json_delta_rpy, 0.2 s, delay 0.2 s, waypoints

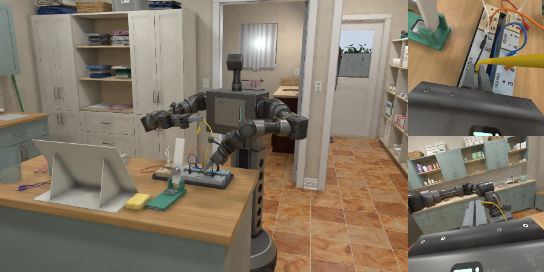R 517 69 305, -17 98 14, 99 17 0, 3. L 593 157 82, 26 -63 -73, -93 -37 -1, 10. Base. Camera 1796 1044 631, -78 -58 -25, -60 80 0

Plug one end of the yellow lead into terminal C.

{"right": {"position": {"x": 0.1, "y": 0.0, "z": 0.6}, "rotation": {"roll": -0.1, "pitch": 0.0, "yaw": -0.3}, "grip": 0.03}, "left": {"position": {"x": 0.1, "y": -0.1, "z": 0.3}, "grip": 0.00}, "base": {"forward": -0.1, "left": 0.0, "turn_left": -0.1}}
